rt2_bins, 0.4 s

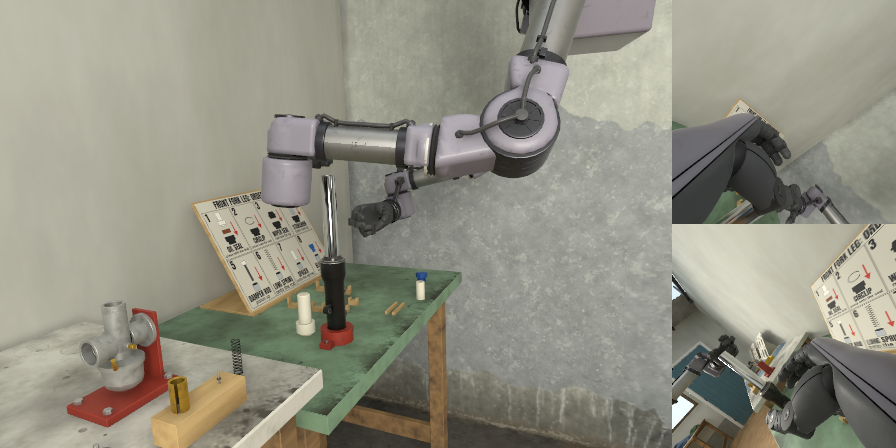R 436 -72 211, -36 93 -7, 93 36 0, 38, tips 15 21 125, 23 74 125, 5 73 126, -11 40 66, -27 38 60. L 477 183 371, -34 -94 1, -94 34 -1, 35, tips 15 -22 124, 23 -72 125, 5 -71 125, -11 -40 66, -27 -38 59. Base. Camera 151 1060 415, 31 -93 -18, -95 -31 -6

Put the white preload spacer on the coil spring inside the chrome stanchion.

0 93 98 81 82 110 128 154 128 128 128 128 128 128 128 128 128 128 128 128 128 128 128 132 141 130 128 128 128 163 128 128 128 128 128 128 128 128 128 128 128 128 128 128 128 128 128 128
